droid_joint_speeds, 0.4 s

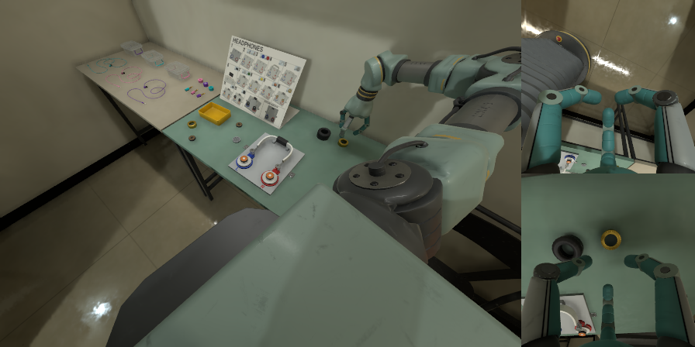R joints 53 101 -73 86 -105 85 -16, 258 -679 94, 0 1 -100, -91 42 1, 54, tips 0 -35 146, 31 18 146, -31 17 146. L joints 74 80 -60 134 -127 128 74, 314 368 200, 0 0 -100, 42 91 0, 22, tips 0 19 133, 17 -10 132, -17 -9 133. Torso joints 361. Base. Head -41 55. Camera 77 -48 584, 43 -37 -82, -66 -75 0

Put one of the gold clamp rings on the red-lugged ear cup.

[-0.04, -0.02, 0.01, -0.17, 0.04, -0.01, -0.44, 0.62, 0.000, 0.000, 0.000, 0.000, 0.000, 0.000, 0.000, 0.000, 0.000, 0.00, 0.00, 0.00, 0.00, 0.00, 0.00, 0.00, 0.84, 0.000, 0.000, 0.000, 0.000, 0.000, 0.000, 0.000, 0.000, 0.000, 0.000, 0.000, 0.000, 0.000, 0.00, 0.00]
